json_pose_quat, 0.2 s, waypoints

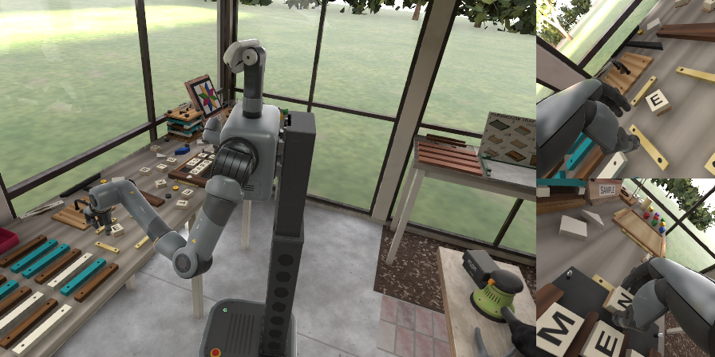R 292 -670 891, 2 -2 -100, -27 -96 1, 35, tips 18 21 123, 26 72 124, 6 72 124, -14 42 57. L 550 120 935, 0 0 -100, -81 59 0, 45, tips 17 -16 124, 26 -77 125, 6 -78 125, -13 -40 67. Base. Camera -53 1026 1744, 3 -86 -51, -99 -8 8
{"right": {"position": [0.292, -0.670, 0.891], "rotation": [0.009, 0.990, -0.138, 0.013], "gripper": 0.035, "thumb": [0.018, 0.021, 0.123], "index": [0.026, 0.072, 0.124], "middle": [0.006, 0.072, 0.124], "ring": [-0.014, 0.042, 0.057]}, "left": {"position": [0.550, 0.120, 0.935], "rotation": [0.000, -0.454, 0.891, 0.002], "gripper": 0.045, "thumb": [0.017, -0.016, 0.124], "index": [0.026, -0.077, 0.125], "middle": [0.006, -0.078, 0.125], "ring": [-0.013, -0.040, 0.067]}, "base": [0.000, 0.000, 0.000]}

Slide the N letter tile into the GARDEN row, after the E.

{"right": {"position": [0.293, -0.668, 0.882], "rotation": [0.009, 0.990, -0.138, 0.014], "gripper": 0.020, "thumb": [0.019, 0.040, 0.119], "index": [0.025, 0.062, 0.122], "middle": [0.006, 0.061, 0.121], "ring": [-0.013, 0.042, 0.057]}, "left": {"position": [0.551, 0.120, 0.935], "middle": [0.006, -0.077, 0.125]}}
